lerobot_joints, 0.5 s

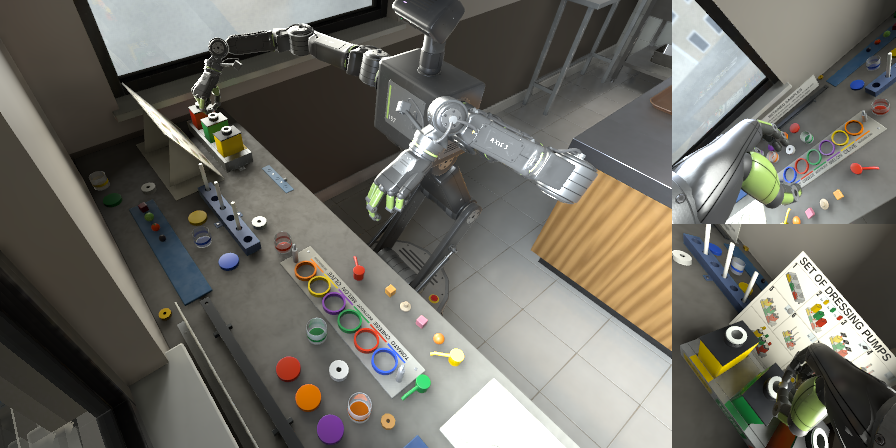R joints 100 73 -103 56 120 -61 -48, 515 -573 147, 0 -1 -100, 92 39 0, 2, tips 18 34 106, 19 57 108, 6 44 63, -10 42 56, -22 41 51. L joints 140 72 -106 113 93 -86 40, 425 327 348, -1 0 -100, -100 0 1, 58, tips 15 -11 124, 24 -83 125, 7 -83 125, -10 -40 66, -22 -39 60. Torso joints 456. Base. Camera 872 785 962, -38 -57 -73, -83 55 1
{"right_j1.pos": 100.0, "right_j2.pos": 73.0, "right_j3.pos": -103.2, "right_j4.pos": 55.8, "right_j5.pos": 120.5, "right_j6.pos": -61.4, "right_j7.pos": -48.0, "right_grip.pos": 2, "right_thumb_x.pos": 17.7, "right_thumb_y.pos": 34.0, "right_thumb_z.pos": 106.1, "right_index_x.pos": 18.6, "right_index_y.pos": 57.1, "right_index_z.pos": 107.8, "right_middle_x.pos": 6.5, "right_middle_y.pos": 44.2, "right_middle_z.pos": 63.2, "right_ring_x.pos": -10.2, "right_ring_y.pos": 41.9, "right_ring_z.pos": 56.3, "right_little_x.pos": -21.7, "right_little_y.pos": 41.5, "right_little_z.pos": 51.1, "left_j1.pos": 140.2, "left_j2.pos": 72.1, "left_j3.pos": -105.7, "left_j4.pos": 112.9, "left_j5.pos": 92.7, "left_j6.pos": -86.0, "left_j7.pos": 39.9, "left_grip.pos": 60, "left_thumb_x.pos": 14.7, "left_thumb_y.pos": -10.6, "left_thumb_z.pos": 124.3, "left_index_x.pos": 24.1, "left_index_y.pos": -83.2, "left_index_z.pos": 125.2, "left_middle_x.pos": 6.7, "left_middle_y.pos": -83.1, "left_middle_z.pos": 125.3, "left_ring_x.pos": -9.7, "left_ring_y.pos": -40.1, "left_ring_z.pos": 65.8, "left_little_x.pos": -21.6, "left_little_y.pos": -38.8, "left_little_z.pos": 59.6, "t1.pos": 456.3, "forward.pos": 0.0, "left.pos": 0.0, "turn_left.pos": 0.0}

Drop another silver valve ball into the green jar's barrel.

{"right_j1.pos": 100.1, "right_j2.pos": 73.2, "right_j3.pos": -103.2, "right_j4.pos": 56.4, "right_j5.pos": 120.2, "right_j6.pos": -61.2, "right_j7.pos": -47.5, "right_grip.pos": 0, "right_thumb_x.pos": 18.5, "right_thumb_y.pos": 38.5, "right_thumb_z.pos": 103.5, "right_index_x.pos": 19.6, "right_index_y.pos": 51.4, "right_index_z.pos": 105.1, "right_middle_x.pos": 6.5, "right_middle_y.pos": 44.3, "right_middle_z.pos": 63.2, "right_ring_x.pos": -10.4, "right_ring_y.pos": 42.1, "right_ring_z.pos": 56.2, "right_little_x.pos": -20.9, "right_little_y.pos": 40.6, "right_little_z.pos": 51.6, "left_j1.pos": 140.2, "left_j2.pos": 72.1, "left_j3.pos": -105.7, "left_j4.pos": 112.9, "left_j5.pos": 92.7, "left_j6.pos": -86.0, "left_j7.pos": 39.9, "left_grip.pos": 60, "left_thumb_x.pos": 14.8, "left_thumb_y.pos": -11.2, "left_thumb_z.pos": 124.5, "left_index_x.pos": 24.1, "left_index_y.pos": -83.4, "left_index_z.pos": 125.2, "left_middle_x.pos": 6.6, "left_middle_y.pos": -82.5, "left_middle_z.pos": 125.3, "left_ring_x.pos": -9.8, "left_ring_y.pos": -40.0, "left_ring_z.pos": 65.8, "left_little_x.pos": -21.4, "left_little_y.pos": -38.8, "left_little_z.pos": 59.6, "t1.pos": 456.3, "forward.pos": 0.2, "left.pos": -0.1, "turn_left.pos": 0.0}
